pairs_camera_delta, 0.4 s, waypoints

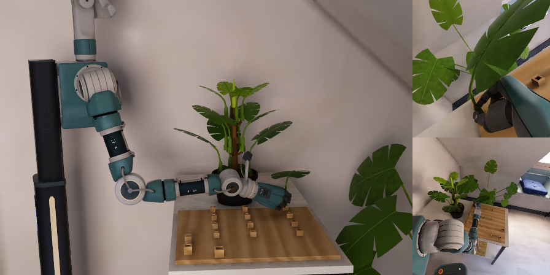R 268 205 1775, 52 30 80, 80 15 -58, 0, tips 15 36 124, 17 58 125, 6 44 70, -10 40 62, -21 40 55. Base. Camera 594, -2 -98 -19

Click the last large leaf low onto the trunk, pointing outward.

position x=+0 y=-6 z=-1 grip=-1 thumb thumb_x=+2 thumb_y=+17 thumb_z=-6 index index_x=+2 index_y=-15 index_z=-6 middle middle_x=+0 middle_y=+0 middle_z=-4 ring ring_x=+0 ring_y=+0 ring_z=-4 little little_x=+0 little_y=+0 little_z=-2 | base forward=+0 left=+0 turn_left=+0.0
